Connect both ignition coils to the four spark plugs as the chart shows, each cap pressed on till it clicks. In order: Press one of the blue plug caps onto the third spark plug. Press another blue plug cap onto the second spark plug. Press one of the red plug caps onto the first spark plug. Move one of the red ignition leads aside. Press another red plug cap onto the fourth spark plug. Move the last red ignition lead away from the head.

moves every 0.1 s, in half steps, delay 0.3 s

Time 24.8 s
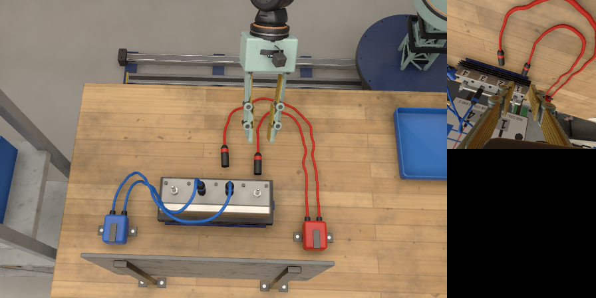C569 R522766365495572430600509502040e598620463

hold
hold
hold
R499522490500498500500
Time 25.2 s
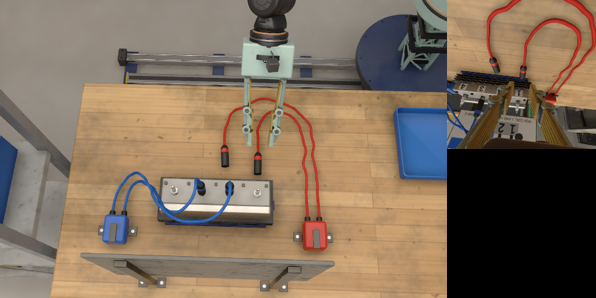C569 R523770364495571429600500493040e596623462

R498542480
R497562473500496500500
R497560473
R496554477
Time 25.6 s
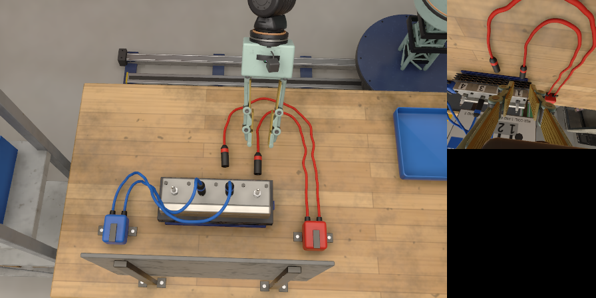C569 R523771364495571429600500494040e596624461

R497544481
R498528489
R498516491
R500510494500500500500
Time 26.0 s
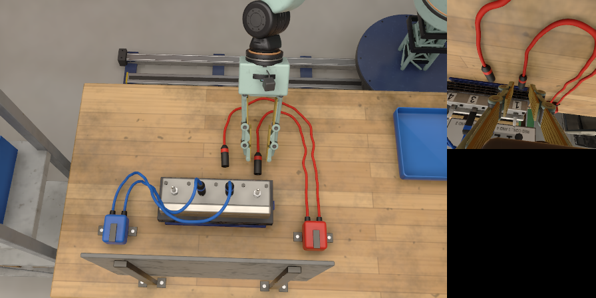C569 R522783358497571430600500496040e591634456

R501506499
hold
R500502500500500500460
hold
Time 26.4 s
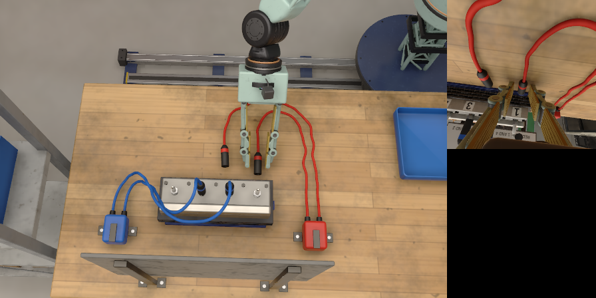C569 R522788356497571429600500496040e590638454

hold
hold
hold
hold
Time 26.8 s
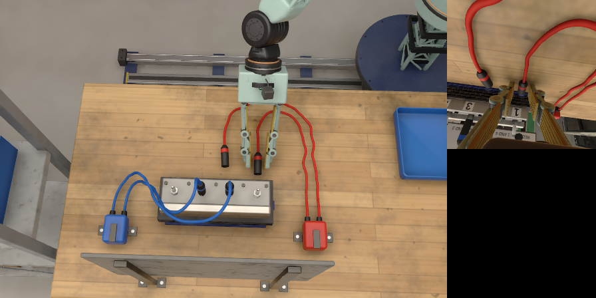C569 R521788356497571429600500496031e590638454

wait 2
R501480504
R501458507500498503500
R501438510505482520500
R500434508509462537500
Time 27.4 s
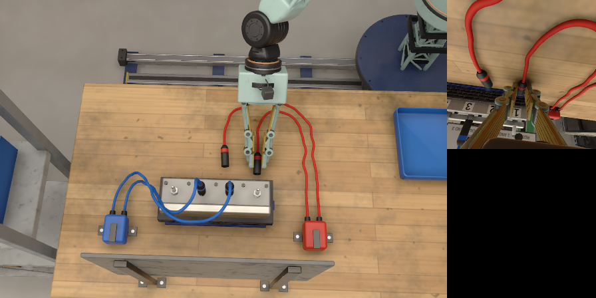C569 R522788356497571429600500496020e590638454

R500436506513448547500
R498438504513444553500
R500444500513444556500
R501446499513444556500
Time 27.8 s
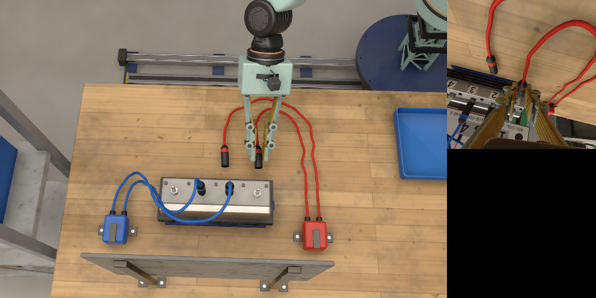C569 R522778358496572430599514509020e594630456

R502448496513446556500
R500452494514446555500
R500456492514446555500
R499460487513444556500
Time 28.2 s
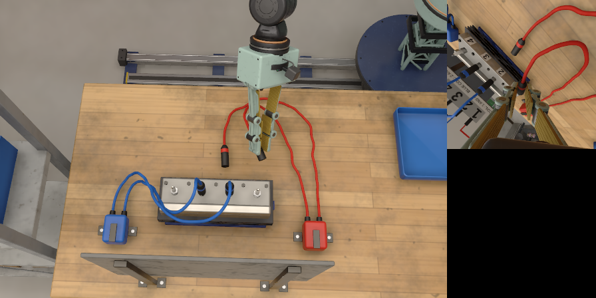C569 R522765358494576435575546547020e601621458

R501466483513444556500
R500468482513446556500
R500472479511448554500
R499478474511448554500
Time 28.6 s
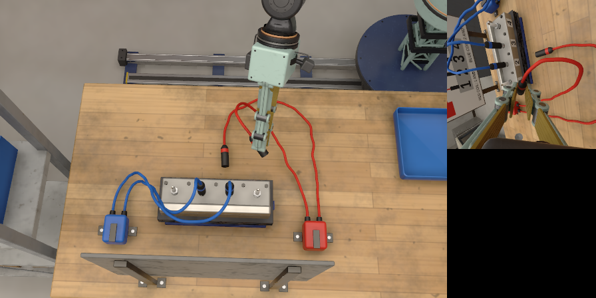C569 R522756356489578439527562574020e607614457

R499484472510448553500
R499486472510450550500
R499490469509454549500
R499496466509456546500
